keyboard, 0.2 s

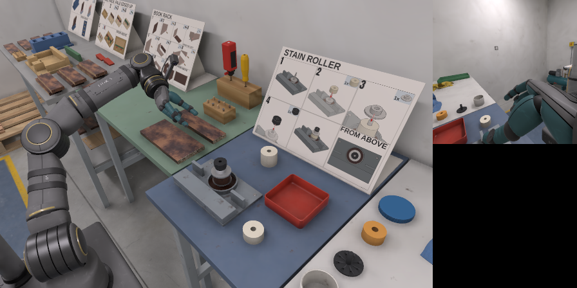R -105 406 656, 76 58 -30, -22 -20 -95, 44, tips 13 0 105, 13 78 105, 5 36 62. Base. Camera 630, -5 60 80, 100 9 0

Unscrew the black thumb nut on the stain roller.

> d18 f22 s6 i3 q3 j12 middle 0 0 1
